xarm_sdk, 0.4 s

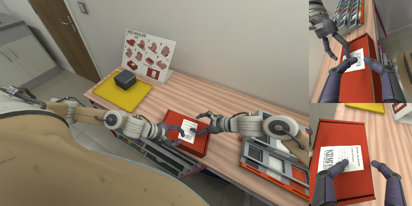R 429 -1 976, 13 64 -76, 99 -3 14, 57, tips 0 -38 147, 0 35 147. L 305 36 998, 44 -69 -57, -82 -7 -56, 14, tips 0 16 146, 0 -15 147. Base. Head 31 53. Camera 76 38 1521, 52 31 -80, 51 -86 0
right.set_servo_cartesian([429.4, -0.7, 975.9, 169.2, -39.5, 95.2])
right.set_gripper_position(384)
right.move_thumb(0.0, -38.4, 146.5)
right.move_index(0.0, 35.1, 146.7)
left.set_servo_cartesian([305.4, 36.3, 997.8, -135.4, -36.9, -116.0])
left.set_gripper_position(97)
left.move_thumb(0.0, 15.9, 145.9)
left.move_index(0.0, -15.1, 147.0)
base.move(0.0, 0.0, 0.0)
head.move(30.7, 52.7)

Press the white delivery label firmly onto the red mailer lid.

right.set_servo_cartesian([430.5, -1.8, 966.5, 167.7, -38.4, 95.9])
right.set_gripper_position(368)
right.move_thumb(0.0, -35.1, 146.5)
right.move_index(0.0, 35.4, 146.7)
left.set_servo_cartesian([299.1, 60.8, 1009.8, -135.3, -37.1, -116.1])
left.set_gripper_position(92)
left.move_thumb(0.0, 15.6, 146.6)
left.move_index(0.0, -15.0, 147.0)
base.move(0.1, 0.0, 0.0)
